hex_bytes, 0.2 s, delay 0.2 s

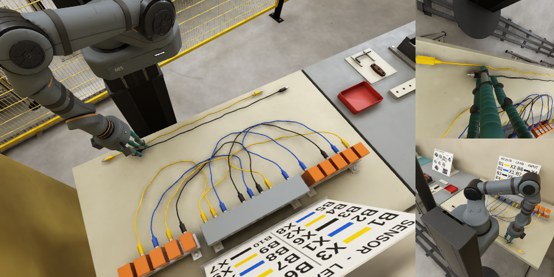R -290 802 366, 23 97 11, 7 -13 99, 30. Base. Camera 1683, -3 89 45, 100 4 0

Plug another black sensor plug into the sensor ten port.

8047FE8017F77FF802EC4800800800
